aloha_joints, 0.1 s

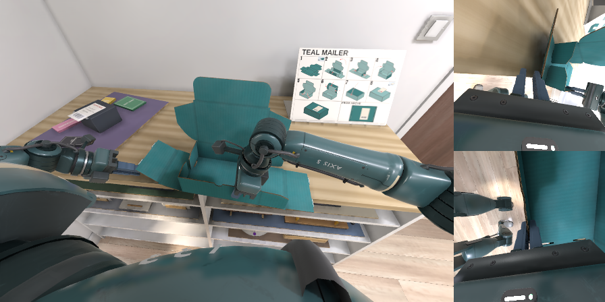R joints 75 7 -86 99 -100 80 -15, 354 102 55, -7 25 -97, 97 26 0, 4. L joints 60 113 -98 118 -28 28 -25, 316 412 48, 56 -50 -66, 19 -70 69, 15. Torso joints 382. Base. Head 22 45. Camera 105 30 473, 66 26 -71, 37 -93 0
[1.053, 1.974, -1.709, 2.057, -0.481, 0.486, -0.439, 0.14, 1.314, 0.129, -1.505, 1.724, -1.752, 1.390, -0.257, 0.04, 0.382, 0.000, 0.000, 0.000, 0.380, 0.786]

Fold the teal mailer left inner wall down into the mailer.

[1.069, 1.924, -1.657, 2.017, -0.445, 0.523, -0.395, 0.26, 1.312, 0.127, -1.505, 1.718, -1.743, 1.392, -0.269, 0.00, 0.382, 0.000, 0.000, 0.000, 0.377, 0.785]
